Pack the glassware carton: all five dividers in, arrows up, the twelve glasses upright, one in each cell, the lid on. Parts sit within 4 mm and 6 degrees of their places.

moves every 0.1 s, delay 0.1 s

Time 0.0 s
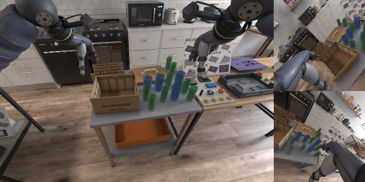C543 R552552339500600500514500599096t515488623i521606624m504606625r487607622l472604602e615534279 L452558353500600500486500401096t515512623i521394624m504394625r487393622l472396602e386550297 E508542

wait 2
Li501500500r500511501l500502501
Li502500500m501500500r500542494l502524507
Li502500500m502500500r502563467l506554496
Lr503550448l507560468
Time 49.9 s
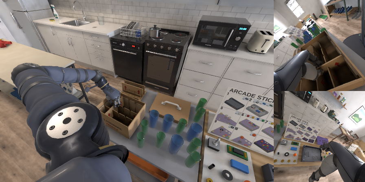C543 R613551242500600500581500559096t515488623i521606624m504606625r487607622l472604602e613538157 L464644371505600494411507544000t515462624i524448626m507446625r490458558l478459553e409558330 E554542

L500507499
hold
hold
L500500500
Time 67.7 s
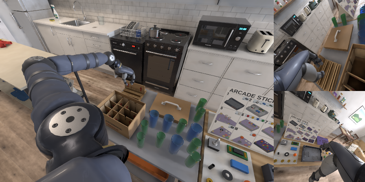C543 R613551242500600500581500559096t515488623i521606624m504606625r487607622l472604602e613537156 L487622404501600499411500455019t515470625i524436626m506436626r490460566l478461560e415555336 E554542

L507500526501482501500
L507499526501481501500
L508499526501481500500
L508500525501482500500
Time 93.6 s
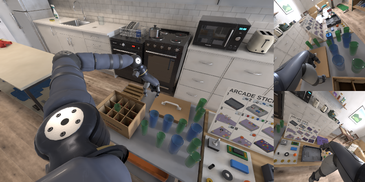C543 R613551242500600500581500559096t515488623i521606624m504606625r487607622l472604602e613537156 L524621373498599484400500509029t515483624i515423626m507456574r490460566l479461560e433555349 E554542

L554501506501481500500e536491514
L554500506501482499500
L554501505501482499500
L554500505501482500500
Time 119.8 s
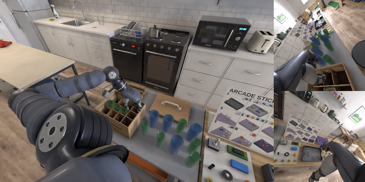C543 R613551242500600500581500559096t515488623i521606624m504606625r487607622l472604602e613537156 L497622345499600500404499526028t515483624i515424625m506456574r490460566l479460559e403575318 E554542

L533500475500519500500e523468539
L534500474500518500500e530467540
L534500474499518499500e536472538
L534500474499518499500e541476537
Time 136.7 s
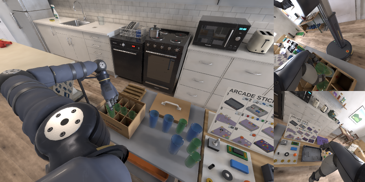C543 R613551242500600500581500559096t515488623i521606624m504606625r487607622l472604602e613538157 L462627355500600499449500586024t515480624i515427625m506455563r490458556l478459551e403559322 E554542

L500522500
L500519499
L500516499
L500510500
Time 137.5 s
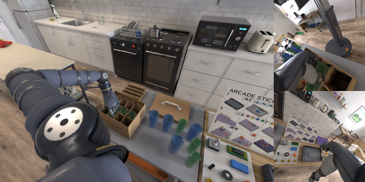C543 R613551242500600500581500559096t515488623i521606624m504606625r487607622l472604602e613538156 L462641355500600499449500586024t515480624i515427625m506455563r490458556l478459551e406560326 E554542

L500500500t501488498i502511498
Lt500496500i500504500
Lt500501500i500499500
Lt500502500i500498500
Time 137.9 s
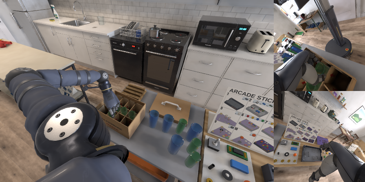C543 R613551242500600500581500559096t515488623i521606624m504606625r487607622l472604602e613538157 L462641355500600500449500586025t515480625i515426626m506455563r490458556l478459551e406560326 E554542

Lt500503500i500497500
hold
Lm500500501
Lm500501505r500501504l501502502
L500498500m500501506l501502505
L500488500m500500506r500501507
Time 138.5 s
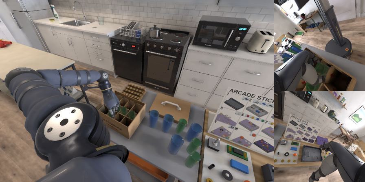C543 R613551242500600500581500559096t515488623i521606624m504606625r487607622l472604602e613538157 L462641355500600500449500586029t515483625i515423626m506455564r490458557l478459552e406560326 E554542

L501475499m500500506
L504462498m500501505r500501504l500500502
L510457495r500500502l500500502
L526468489500500500500m500500502r500500502
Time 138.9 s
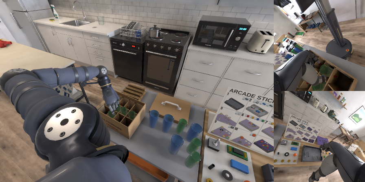C543 R613551242500600500581500559096t515488623i521606624m504606625r487607622l472604602e613538156 L463631355500600500449500586029t515483625i515423626m506456572r490460564l479461556e404559323 E554542

L541483484l500500502e508502511
L550493481
L552498481
L551500480
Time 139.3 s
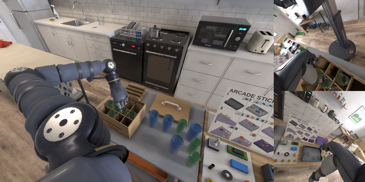C543 R613551242500600500581500559096t515488623i521606624m504606625r487607622l472604602e613538157 L478621349500600500449500586029t515483625i515423626m506456574r490459566l478461559e407559327 E554542

L551500479
L551500479
L552500480500500499500
L552500480
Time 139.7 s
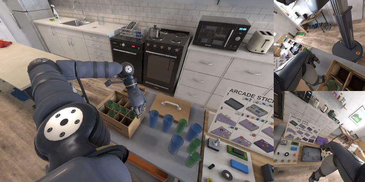C543 R613551242500600500581500559096t515488623i521606624m504606625r487607622l472604602e613538157 L500621340499600500449500586029t515483625i515423626m506456574r490459566l478461559e419557339 E554542

L552500480
L551500480500501499500
Re500500501 L551500480e550493522
L552501480
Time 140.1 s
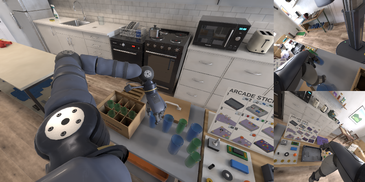C543 R613551242500600500581500559096t515488623i521606624m504606625r487607622l472604602e613538156 L522621331499600500450500586029t515483625i515423626m506456574r490459566l478461559e437555351 E554542

L552500481
L551500480
L551500480e556495506
L552500480
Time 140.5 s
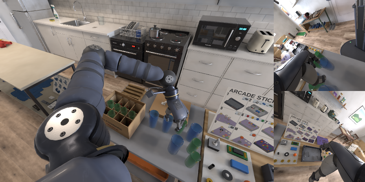C543 R613551242500600500581500559096t515488623i521606624m504606625r487607622l472604602e613538157 L547622322499600500450500587029t515483625i515423626m506456574r490459566l478461559e467552358 E554542

L551500481
L548504481
L542508484
L527516490e530507494
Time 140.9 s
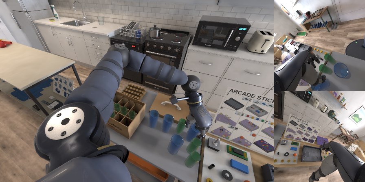C543 R613551242500600500581500559096t515488623i521606624m504606625r487607622l472604602e613538157 L566622314500600500450500587029t515483625i515423626m506456574r490459566l478461559e484552357 E554542

L512520496e517507496
L502516499
L499508500
hold
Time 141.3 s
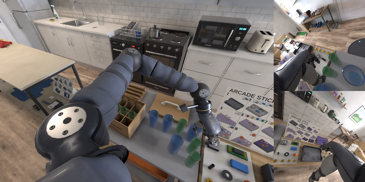C543 R613551242500600500581500559096t515488623i521606624m504606625r487607622l472604602e613538157 L574629311500600500450500587029t515483625i515423626m506456574r490459566l478461559e493555355 E554542

hold
L500500500
hold
hold
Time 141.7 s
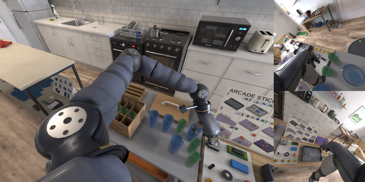C543 R613551242500600500581500559096t515488623i521606624m504606625r487607622l472604602e613538157 L574630311500600500450500586029t515483625i514423626m506456574r490459566l478461559e493556355 E554542

hold
L500500501
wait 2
L499500500
hold
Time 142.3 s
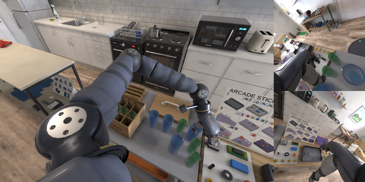C543 R613551242500600500581500559096t515488623i521606624m504606625r487607622l472604602e613538157 L574630312500600500450500586029t515483625i514423626m506456574r490459566l478461559e493556355 E554542

hold
L500510500500501500500t500503500i500497500
L499521500
L499526500
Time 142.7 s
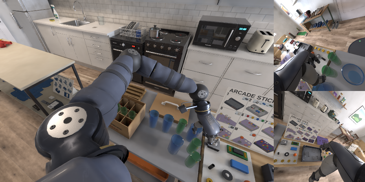C543 R613551242500600500581500559096t515488623i521606624m504606625r487607622l472604602e613538157 L574631312500600500450500587030t515484625i514422626m506456574r490459566l478461559e493557355 E554542

L500524500
L500517500
L500508500501500500500
L500502500
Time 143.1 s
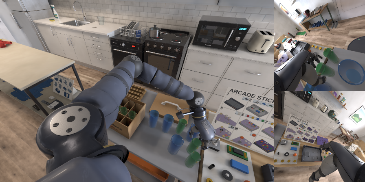C543 R613551242500600500581500559096t515488623i521606624m504606625r487607622l472604602e613538157 L573641312500600500451500587033t514486625i514420626m506456574r490459566l478461559e494563354 E554542

hold
hold
hold
Lt501494500i501505500
hold
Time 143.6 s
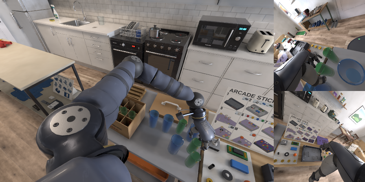C543 R613551242500600500581500559096t515488623i521606624m504606625r487607622l472604602e613538157 L573642312500600501451500587033t514486625i515420626m506456574r490459566l478461559e495563354 E554542

Lt500494500i500506500
Lt500495500i500506500
Lt500496500i500506500
Lt500497499i500504499
Lt501492498i501509498m500500498r500500498l501500499
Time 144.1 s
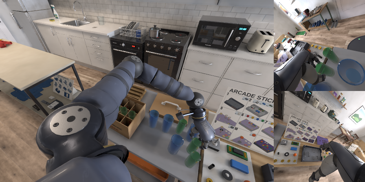C543 R613551242500600500581500559096t515488623i521606624m504606625r487607622l472604602e613538157 L573642312500600501451500587024t515480625i515427626m506456574r490459566l478461559e495563354 E554542

Lt501486497i502514497m500500497r500500497l501499497
L500493500t501485497i502514497m500500497e499492501
L500481500t501485497i502515497m500500497r500500497l501499497
L500466499i501515497m500500497r500500497
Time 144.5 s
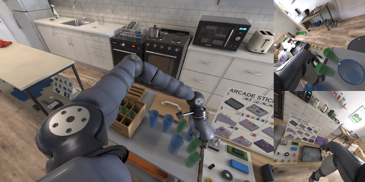C543 R613551242500600500581500559096t515488623i521606624m504606625r487607622l472604602e613538156 L573639312500600500450500587022t515479624i516428625m506456571r490459563l479460556e495561354 E554542

L500453499m500500497l500500498
L499446500m500500497r500500497l500500498e492473502
L498444501e492471501
L493447505m500500497r500499497l500499498e485476502
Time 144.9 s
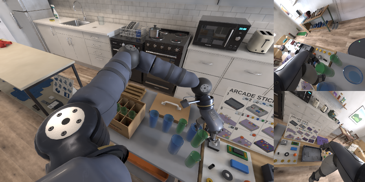C543 R613551242500600500581500559096t515488623i521606624m504606625r487607622l472604602e613538157 L573619312500600501450500587022t515479624i515428625m507456567r490460560l479460554e492552356 E554542

L484451511e476481503
L472461520m500500497r500499498l500499498e466487504
L462475527e457495504
L457487531e451503503
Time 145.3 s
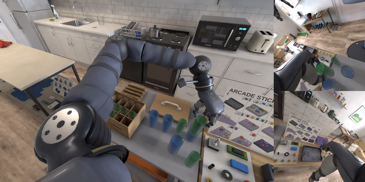C543 R613551242500600500581500559096t515488623i521606624m504606625r487607622l472604602e613538157 L562600320501600501450500587022t515479624i515428625m507456564r490459557l478459551e476543357 E554542

L454496532m500499499r500499499e452506500
L454500533e453507497
L454501533e454508494
L454500533
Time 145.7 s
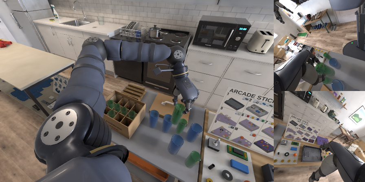C543 R613551242500600500581500559096t515488623i521606624m504606625r487607622l472604602e613538156 L545598332501600501450500587023t515479624i515428625m507455563r490458556l478459551e460546357 E554542

L454500533
L454501533500501501500
L454501533
L454500533
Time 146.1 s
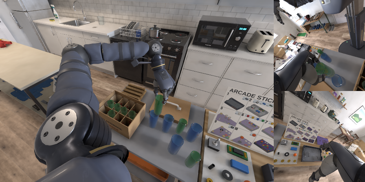C543 R613551242500600500581500559096t515488623i521606624m504606625r487607622l472604602e613538157 L525598346501600500451500587023t515479624i515428625m507455563r490458556l478459551e442550352 E554542

L455500533
L455501533
L454501533
L454500534
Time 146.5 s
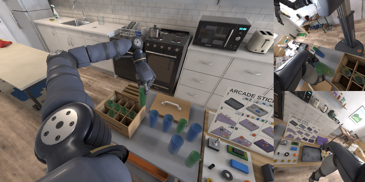C543 R613551242500600500581500559096t515488623i521606624m504606625r487607622l472604602e613538157 L503598362501600500451500587023t515479624i515428625m507455563r490458556l478459551e427554345 E554542

L454500534
L456500532
L460501529
L467505524
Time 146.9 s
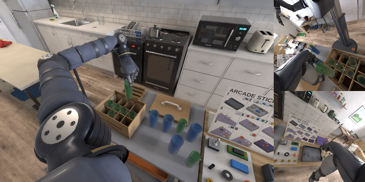C543 R613551242500600500581500559096t515488623i521606624m504606625r487607622l472604602e613538157 L486598374501600500451500587023t515479624i515428625m507455563r490458556l478459551e423555342 E554542

L476511518
L486515511
L494517504
L499514501
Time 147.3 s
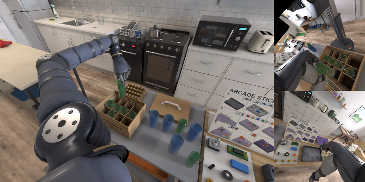C543 R613551242500600500581500559096t515488623i521606624m504606625r487607622l472604602e613538157 L477603380500600500451500587023t515479624i515428625m507455563r490458556l478459551e422556342 E554542

L500508500500500500500
hold
L500500499
hold
